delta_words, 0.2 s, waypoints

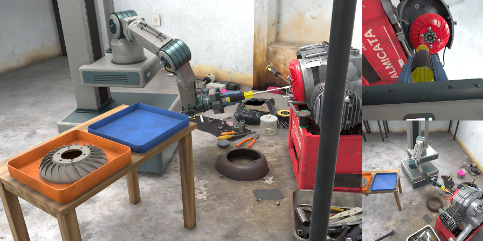R 214 620 1571, 97 -20 -13, -22 -96 -19, 31. Base. Camera 952, -2 42 91, 100 6 0

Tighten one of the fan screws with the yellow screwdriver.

R right 3 ccw 1 tipleft 1 close 10 B500500500
